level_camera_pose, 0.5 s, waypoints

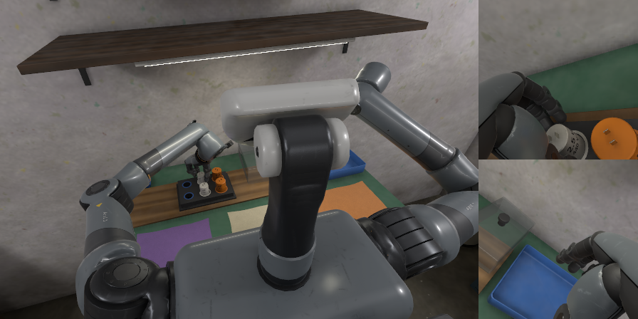R 269 424 698, 0 100 0, -25 0 97, 96, tips 17 -13 122, 29 106 124, 6 107 125, -18 107 121. L -175 648 757, 0 100 1, 76 0 -65, 40, tips 17 -18 124, 26 -75 125, 6 -75 125, -13 -40 66. Base. Camera 715, -2 61 80, 100 4 0
R567606424500600500475500597096t500500500i500500500m500500500r500500500 L456662439500600501576500435040t500500500i500500500m500500500r500500500 B500500500

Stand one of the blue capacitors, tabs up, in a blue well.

L456652439500600501576500435043t500502500i500498500m500499500
